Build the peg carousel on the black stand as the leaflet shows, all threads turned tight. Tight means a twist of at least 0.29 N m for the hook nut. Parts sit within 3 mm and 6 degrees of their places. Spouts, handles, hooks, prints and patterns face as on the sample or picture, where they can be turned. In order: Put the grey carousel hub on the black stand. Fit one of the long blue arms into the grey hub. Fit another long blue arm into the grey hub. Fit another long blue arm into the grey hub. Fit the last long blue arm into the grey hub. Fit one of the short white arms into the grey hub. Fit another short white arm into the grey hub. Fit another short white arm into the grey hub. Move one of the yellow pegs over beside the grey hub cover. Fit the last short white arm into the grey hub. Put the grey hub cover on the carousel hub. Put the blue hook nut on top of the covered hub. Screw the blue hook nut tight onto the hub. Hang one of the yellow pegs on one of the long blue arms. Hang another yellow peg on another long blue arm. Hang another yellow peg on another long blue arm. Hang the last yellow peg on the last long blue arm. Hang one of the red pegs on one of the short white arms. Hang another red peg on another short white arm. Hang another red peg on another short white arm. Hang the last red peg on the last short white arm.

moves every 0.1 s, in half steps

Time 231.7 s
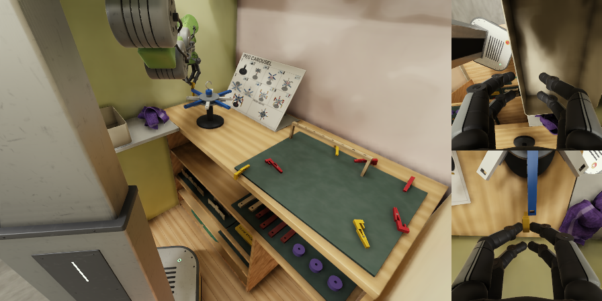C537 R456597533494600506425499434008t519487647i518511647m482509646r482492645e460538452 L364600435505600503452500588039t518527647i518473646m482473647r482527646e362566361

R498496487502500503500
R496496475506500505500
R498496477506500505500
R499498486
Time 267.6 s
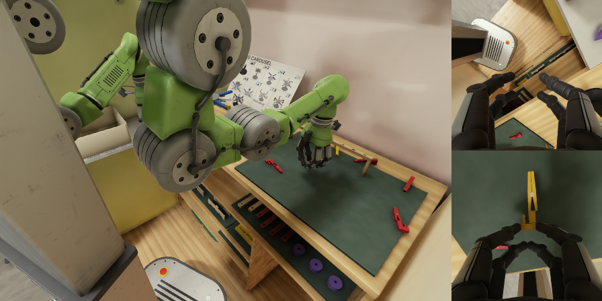C537 R572620397500600500551500414022t518484647i518522647m482508646r482494646e513561346 L436600426506600500504500600039t518527647i518473646m482473647r482527646e397565364

R483500564502458501500
R494498558500478500500
R504498549
R513498538
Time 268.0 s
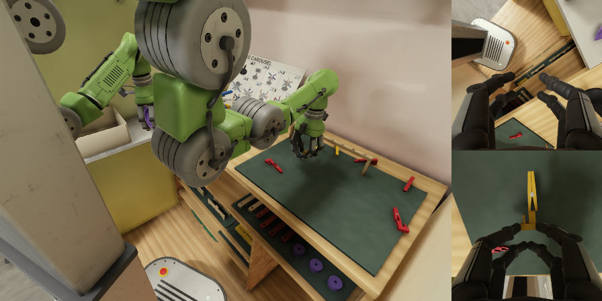C537 R572621409500600499563499422022t518484647i518522647m482508646r482494646e516559354 L436600427506600500504500600039t518527647i518473646m482473647r482527646e397565364

R518498529503500499500
R529496529
R535494530
R533476526
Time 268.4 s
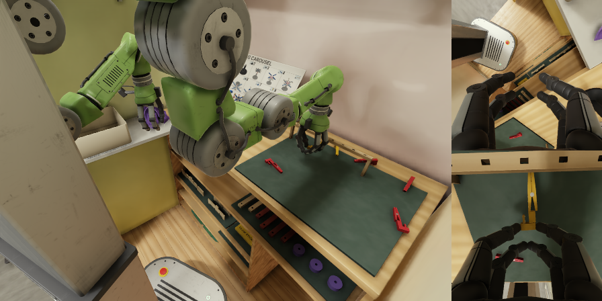C537 R578620416500600500563500422022t518484647i518522647m482508646r482494646e523557361 L436600426506600500504500600039t518527647i518473646m482473647r482527646e397565364

R527460519
R520448515
R518446514
R523450518
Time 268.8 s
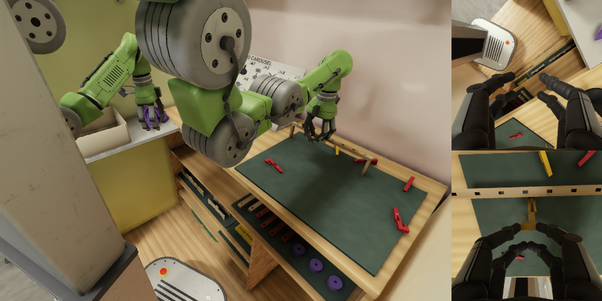C537 R584609420500600500563500422022t518484647i518522647m482508646r482494646e528551365 L436600426506600500504500600039t518527647i518473646m482473647r482527646e397565364

R530460523
R533472526
R529484525
R523490518
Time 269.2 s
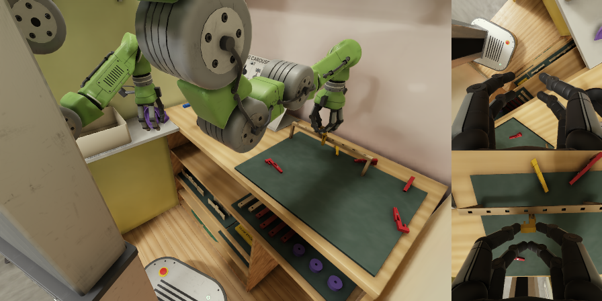C537 R591604425500600500563500422022t518484647i518522647m482508646r482494646e534544371 L436600427506600500504500600039t518527647i518473646m482473647r482527646e397565364

R514494512
R505496504
Re505514504 Le503506503
Re503516503
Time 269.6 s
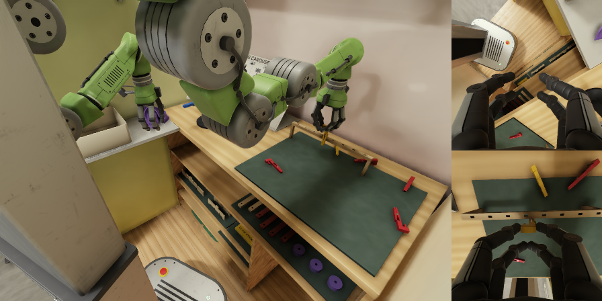C537 R592604426500600500563500422022t518484647i518522647m482508646r482494646e536543373 L436600426506600500504500600039t518527647i518473646m482473647r482527646e397566364

R498498499500500500500
hold
hold
R481498488
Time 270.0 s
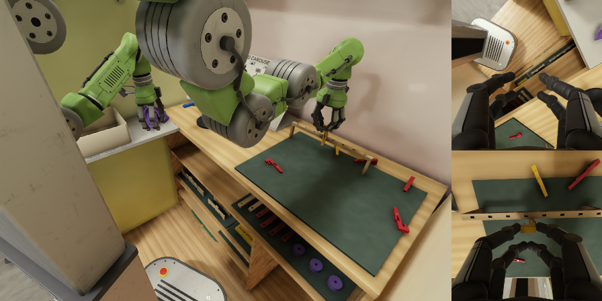C537 R592604426500600500563500422022t518484647i518522647m482508646r482494646e536544373 L436600427506600500504500600039t518527647i518473646m482473647r482527646e397566364

R462498476
R432496477
R405492483500504500500
R384488503499512502500
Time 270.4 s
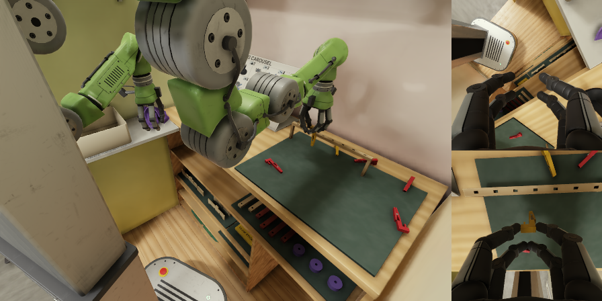C537 R576603422501600501561500421022t518484647i518522647m482508646r482494646e526549366 L436600426505600500504500600039t518527647i518473646m482473647r482527646e397566364

R376486523497522503500
R375486536497532503500
R377486543497540503500
R377484547498544504500
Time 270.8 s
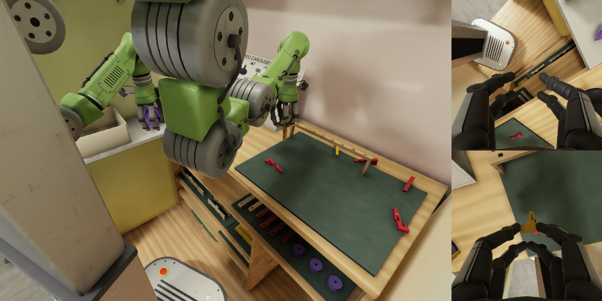C537 R549600431500600499539499408022t518484647i518522647m482508646r482494646e513552365 L436600427505600500504500600039t518527647i518473646m482473647r482527646e397566364

R377484547498546504500
R378484545498546506500
R380482546498546506500
R381482549498546504500
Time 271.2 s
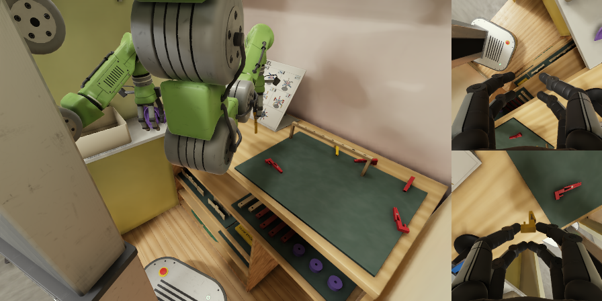C537 R522596441497600498505498400022t518484647i518522647m482508646r482494646e504553370 L436600426506600500504500600039t518527647i518473646m482473647r482527646e397566364

R383484549500546504500
R383484548500546504500e463488532
R383484548500544504500e460482535
R383484548500544504500
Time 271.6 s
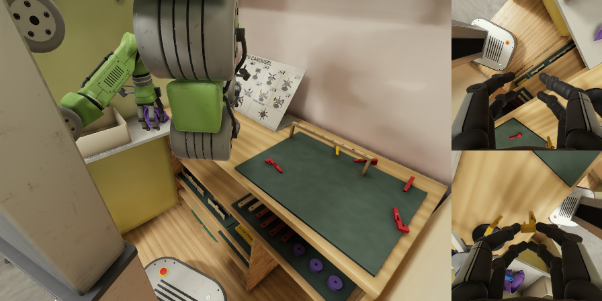C537 R497593452495600499471498404022t518484647i518522647m482508646r482494646e495551378 L436600427506600500504500600039t518527647i518473646m482473647r482527646e397566364

R382484547502546505500
R383484549503546503500
R385486550503546503500
R384490552502544505500
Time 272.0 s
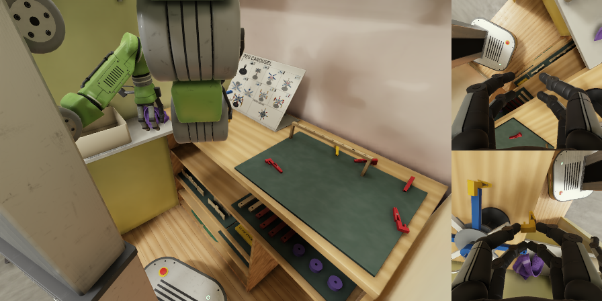C537 R470590464493600502440497420022t518484647i518522647m482508646r482494646e485551388 L436600427506600500504500600039t518527647i518473646m482473647r482527646e397566364

R388496552502540505500
R405504548503532503500
R426514543504522502500
R459522533504512502500
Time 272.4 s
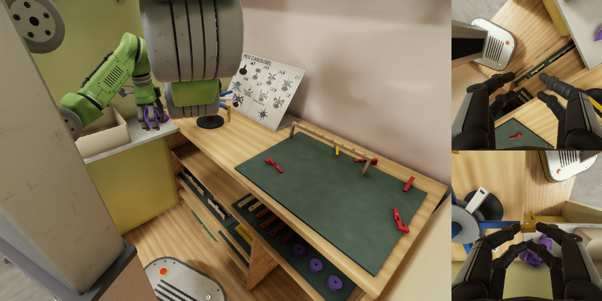C537 R451593474492600504425497434022t518484647i518522647m482508646r482494646e474547398 L436600427506600500504500600039t518527647i518473646m482473647r482527646e397566364

R485526522
R499524513
R506516507
R506508502
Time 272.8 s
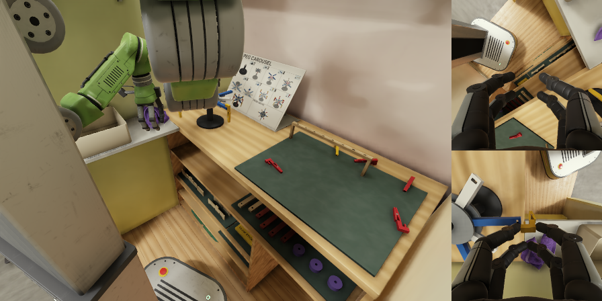C537 R450597477492600505424497435022t518484647i518522647m482508646r482494646e473547400 L436600427506600500504500600039t518527647i518473646m482473647r482527646e397566364

hold
hold
R502498496
hold
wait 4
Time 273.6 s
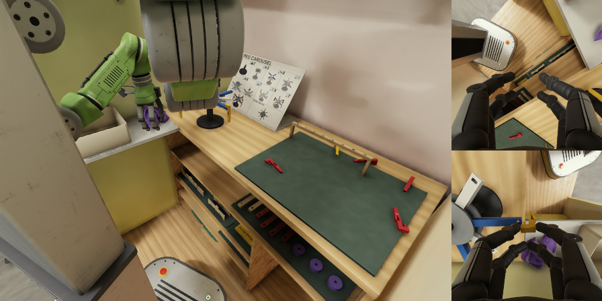C537 R450597477492600505424497435022t518484647i518522647m482508646r482494646e473547400 L436600427506600500504500600039t518527647i518473646m482473647r482527646e397566364

hold
R502498496
R504498495
hold
R502498494
hold
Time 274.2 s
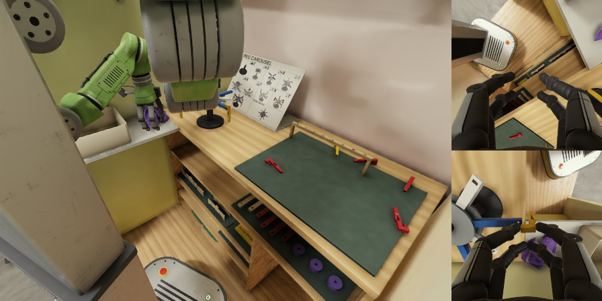C537 R451597477492600505424497435022t518484647i518522647m482508646r482494646e473548399 L436600427506600500504500600039t518527647i518473646m482473647r482527646e397566364

hold
R507496505502502501500
R513496510
R513496510501502503500
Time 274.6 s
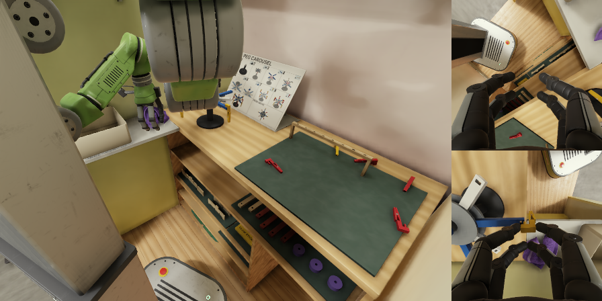C537 R452597478492599506424497435022t518484647i518522647m482508646r482494646e474547400 L436600427506600500504500600039t518527647i518473646m482473647r482527646e397566364

R509500504
hold
R501500498
R499502497
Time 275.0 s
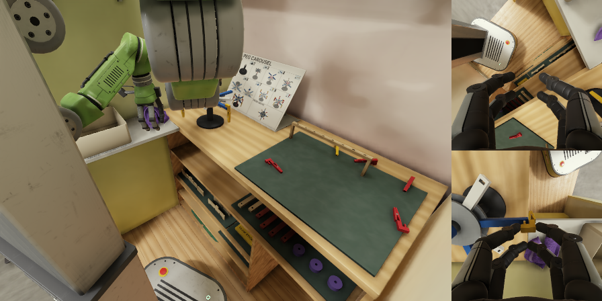C537 R453597479491599506423497436022t518484647i518522647m482508646r482494646e475547401 L436600427506600500504500600039t518527647i518473646m482473647r482527646e397566364

R500506496
R502508496
R502510496
R501510498
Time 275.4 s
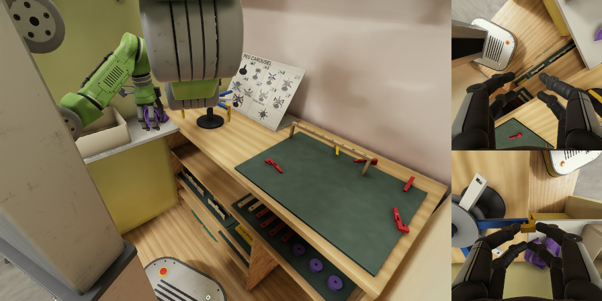C537 R453599479491599506423497436022t518484647i518522647m482508646r482494646e475547401 L436600427506600500504500600039t518527647i518473646m482473647r482527646e397566364

R501510498
hold
hold
R502498496
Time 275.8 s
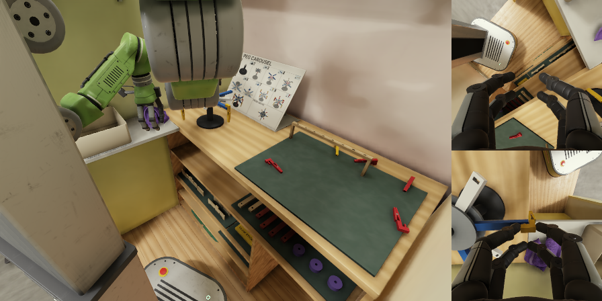C537 R453601479491599506423497436022t518484647i518522647m482508646r482494646e475548401 L436600427506600500504500600039t518527647i518473646m482473647r482527646e397566364

hold
Ri500496499r500502499
R502500496t500501500i500499500m500499500r500501500
Rt500499500i500501500m500501500r500499500
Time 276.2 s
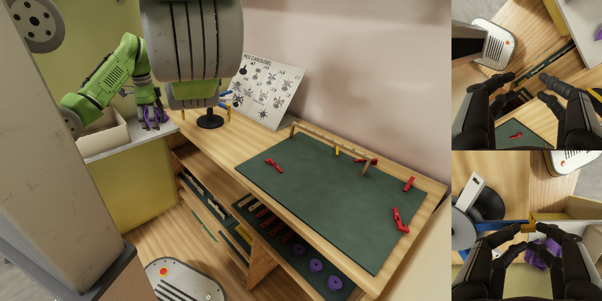C537 R453601479491599506423497436022t518484647i518522647m482508646r482494646e475548400 L436600427506600500504500600039t518527647i518473646m482473647r482527646e397566364

Rt500498500i500502500m500502500r500499500
Rt500498500i500502500m500502500r500498500
R501500498t500497500i500503500m500503500r500497500
R501496498t500494500i500505500m500507500r500492500
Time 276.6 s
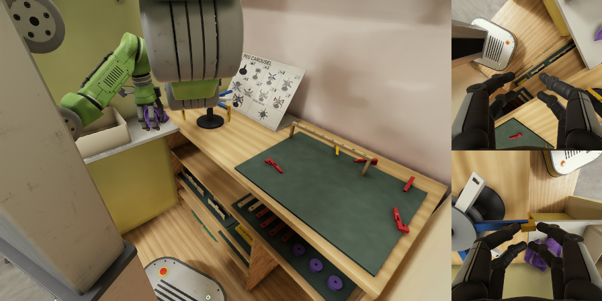C537 R453601479491599506423497436027t518482647i518525647m482510646r482492647e475548400 L436600427506600500504500600039t518527647i518473646m482473647r482527646e397566364

R502478494t500487500i500510500m500516500r500482500
R508460490t500485499m500517500r500481500
R529450477t500494499i500505499
R553448461t500501500i500500499
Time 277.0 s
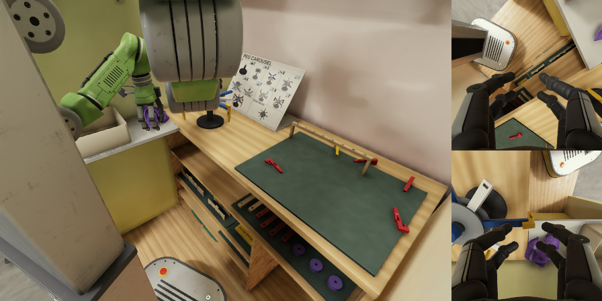C537 R456594477491599506423497436049t518468646i518533647m482526647r482475647e476548399 L436600427506600500504500600039t518527647i518473646m482473647r482527646e397566364

R578462441i500497499
R597476427i500496500
R606488420498498499500i500496500
R609496419498496499500
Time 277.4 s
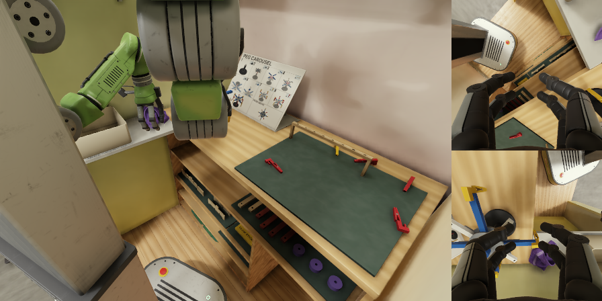C537 R475588463490599507424497435042t518472647i518530646m482528647r482472647e486555387 L436600427506600500504500600039t518527647i518473646m482473647r482527646e397566364

R610500420498490499500
R609502419496482498500
R609504419495474496500
R609504419495468496500
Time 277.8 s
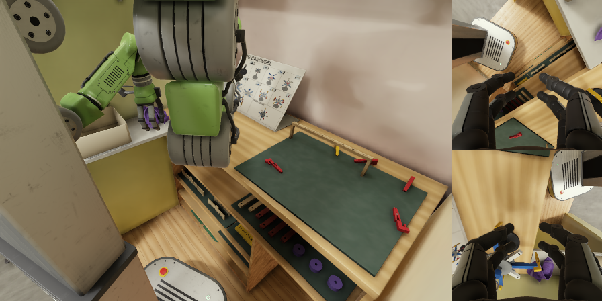C537 R499588446490599506432498427041t518472647i518529646m482528647r482472647e496556372 L436600427506600500504500600039t518527647i518473646m482473647r482527646e397566364

R609504419497464497500
R609506419497462497500
R609506419498462495500
R608504421498464495500e524490458
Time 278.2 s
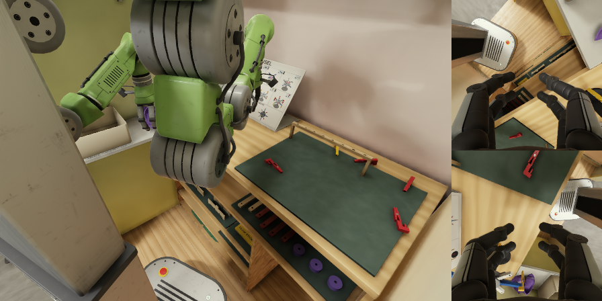C537 R522589429491600503455498411041t518472647i518529646m482528647r482472647e502552359 L436600426506600500504500600039t518527647i518473646m482473647r482527646e397566364

R609504419498464495500e525498465
R607504418498464495500e525502469
R607504418497464497500e528504475
R606502416499464497500e527502476
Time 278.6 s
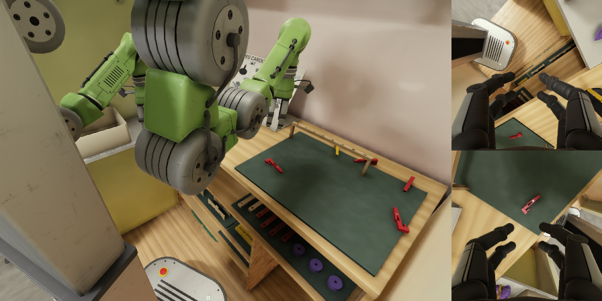C537 R546590412493600500480499402041t518472647i518529646m482528647r482472647e508552352 L436600426506600500504500600039t518527647i518473646m482473647r482527646e397566364

R604502415500464496500e529498477
R605502413500464496500e532496481
R605500413500462496500e536496485
R602500414500462496500e541496484
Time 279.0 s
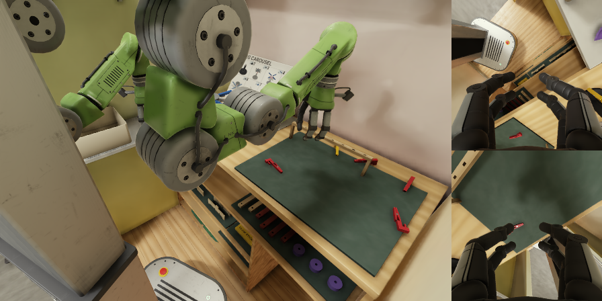C537 R569590394495600500507500400041t518472647i518529646m482528647r482472647e515552348 L436600426506600500504500600039t518527647i518473646m482473647r482527646e397566364

R600502413500464496500e545496486
R603500412500464496500
R603502412502464496500
R600504413502464496500
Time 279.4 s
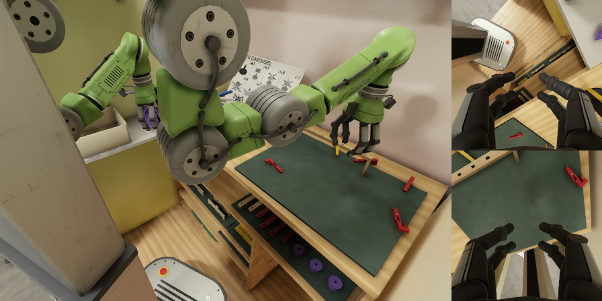C537 R591591375497600499534501406041t518472647i518529646m482528647r482472647e526549344 L436600426506600500504500600039t518527647i518473646m482473647r482527646e397566364

R600506413500466494500e558478478
R597510416502468494500e561476477
R587522425502474496500e558488478
R571532438500482496500e551500482
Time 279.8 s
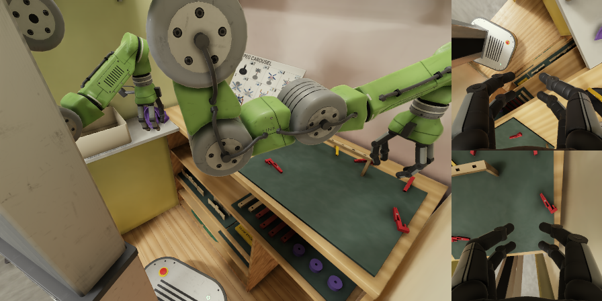C537 R612594357498600500555501416041t518472647i518529646m482528647r482472647e539545340 L436600426506600500504500600039t518527647i518473646m482473647r482527646e397566364

R546534461
R524532479
R508526490501500498500
R502516496
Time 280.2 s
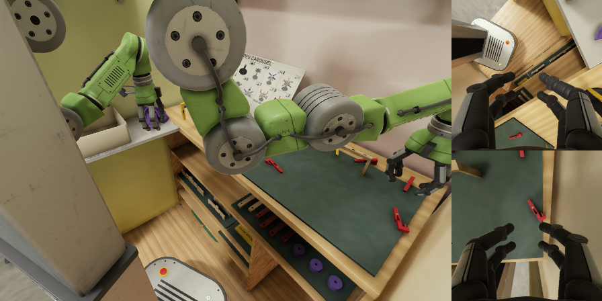C537 R619601351499600500558501418041t518472647i518529646m482528647r482472647e544547338 L436600426506600500504500600039t518527647i518473646m482473647r482527646e397566364

R499508497
hold
hold
hold
hold
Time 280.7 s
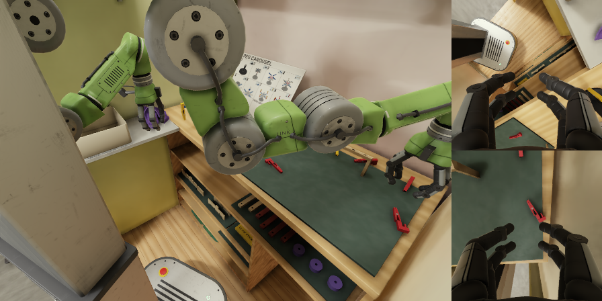C537 R620603351499600500558501418041t518472647i518529646m482528647r482472647e544548338 L436600426505600500504500600039t518527647i518473646m482473647r482527646e397566364

hold
R495496502
hold
R496498500
hold
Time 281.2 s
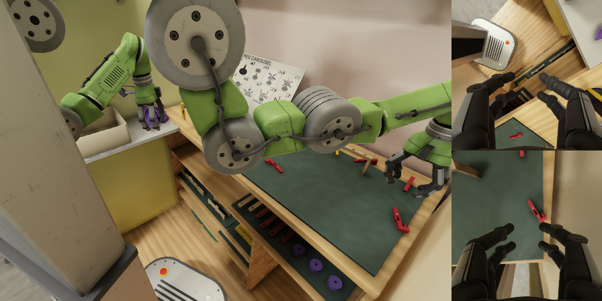C537 R619603352499600500558501418041t518472647i518529646m482528647r482472647e544548338 L436600426506600500504500600039t518527647i518473646m482473647r482527646e397566364

hold
hold
B505500506
B516500518
R498498504 B529500532
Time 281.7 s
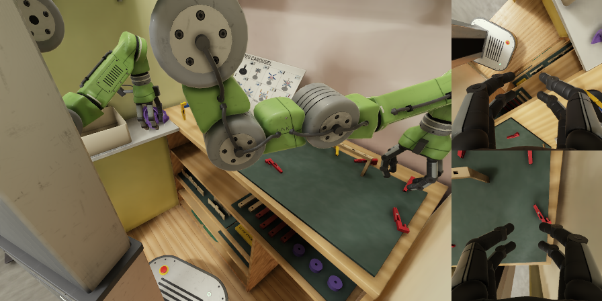C537 R620602360500600501561501421041t518472647i518529646m482528647r482472647e545548343 L434600429506600501500499600039t518527647i518473646m482473647r482527646e398566366

B539500543
B546500551
B549501555
B548501553
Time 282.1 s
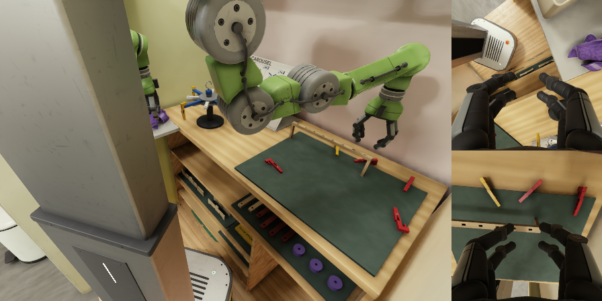C537 R622603410499600500572501431041t518472647i518529646m482528647r482472647e550548376 L428601448505600501484500599039t518527647i518473646m482473647r482527646e401566377

B543501548
B534500539
B523500527
B510500513
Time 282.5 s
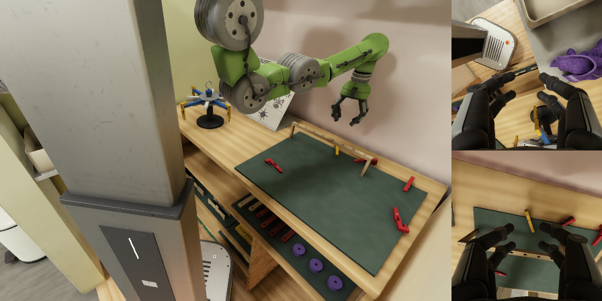C537 R618603441500600500579500439041t518472647i518529646m482528647r482472647e550548403 L421601459505600501474500597039t518527647i518473646m482473647r482527646e402566386

hold
hold
hold
hold
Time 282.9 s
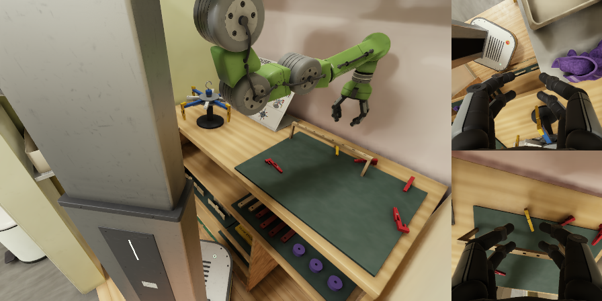C537 R618602439499600501579501439041t518472647i518529646m482528647r482472647e550548404 L421600456505600502474500597039t518527647i518473646m482473647r482527646e402566386

hold
hold
hold
hold
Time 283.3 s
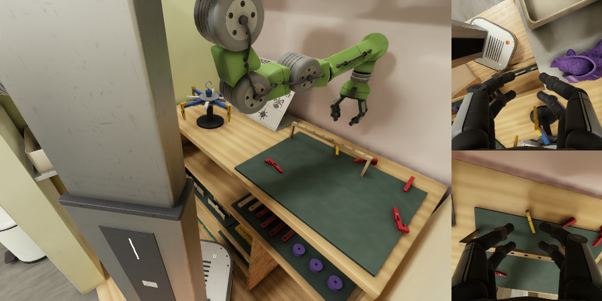C537 R618603440499600500579500439041t518472647i518529646m482528647r482472647e550548405 L421600458505600501474500597039t518527647i518473646m482473647r482527646e402566387

hold
R498512496t500502500i500499500m500498500r500502500
R498532496500496500500t500506500i500495500m500495500r500505500
R498554496498486499500
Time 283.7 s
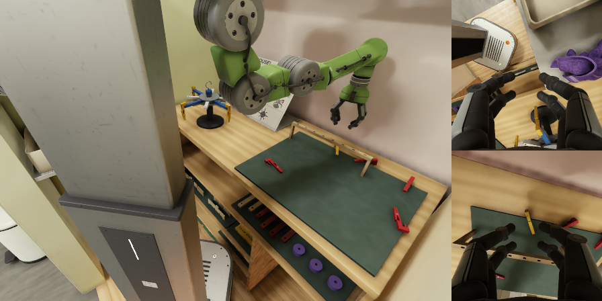C537 R618608439499600500581501441035t518475647i518526646m482526647r482474647e550550404 L421600457505600502474500597039t518527647i518473646m482473647r482527646e402566387

R499566494500474497500t500506500m500495500r500505500
R499568492500470497500i500496500m500495500r500505500
R499560492501472498500i500496500
R498544496501482498500t500503499i500496499m500497499r500504499
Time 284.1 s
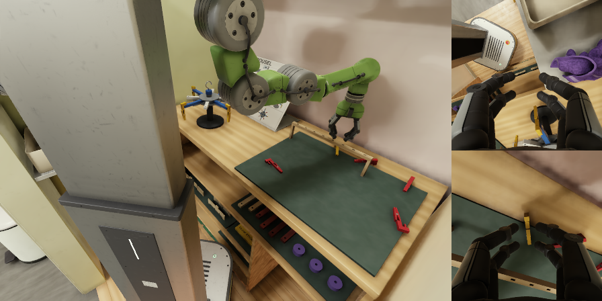C537 R619622438500600500591500459026t518480647i518522646m482521646r482480647e550556404 L421600458505600502474500597039t518527647i518473646m482473647r482527646e402566387

R498530496t500501500i500499500m500499500r500501500
R498518499501498498500i500499500
R498512499i500499501
hold
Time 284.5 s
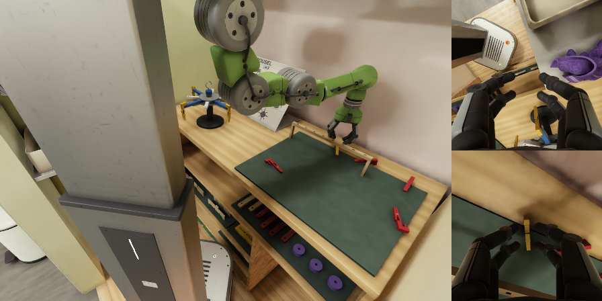C537 R619626438501600500592499460024t518481647i518520647m482520646r482480647e549558403 L421600458505600502474500597039t518527647i518473646m482473647r482527646e402566387

R497500497
hold
hold
hold
R499516502
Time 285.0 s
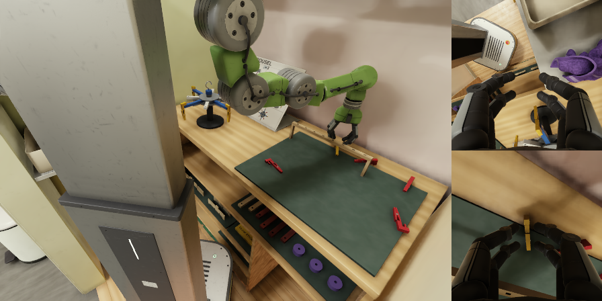C537 R619627438501600500592499460023t518481647i518520647m482520646r482480647e549558403 L421600458505600502474500597039t518527647i518473646m482473647r482527646e402566387

R500532503499498502500
R500532503
R500524500
R498514499
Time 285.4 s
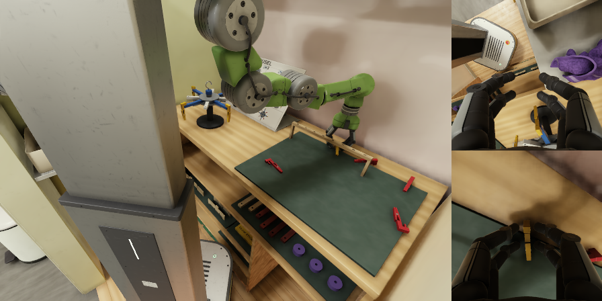C537 R619634439500600499592500461023t518481647i518520647m482520646r482480647e551560404 L421600458505600502474500597039t518527647i518473646m482473647r482527646e402566387

hold
R497498497
hold
hold
hold
